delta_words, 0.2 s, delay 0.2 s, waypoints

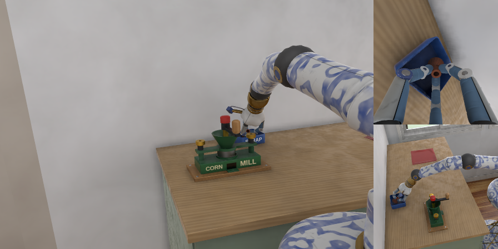R 228 323 1135, -6 77 64, 72 -41 56, 13, tips 0 -14 146, 14 7 146, -12 7 146. Base. Camera 369, -2 23 97, 100 8 0

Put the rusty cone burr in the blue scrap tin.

R up 1 tipaway 0 open 3t500499500i502501500m498501500 B500500500
